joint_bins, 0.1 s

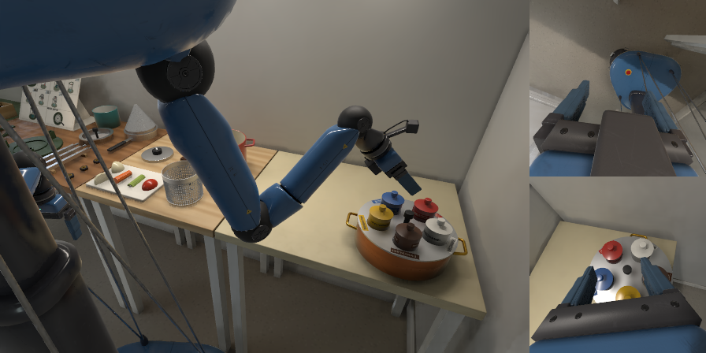R joints 61 13 120 -16 -90 -163, 280 -700 219, 7 -71 -70, -100 -10 -1, 75. L joints 12 -32 138 0 -106 -12, 231 248 32, 0 0 -100, 0 -100 0, 94. Torso joints 647. Base. Camera -376 -369 627, 85 4 -53, 5 -100 1

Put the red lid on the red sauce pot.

126 125 139 127 120 124 254 128 128 128 128 128 128 255 128 128 128 128
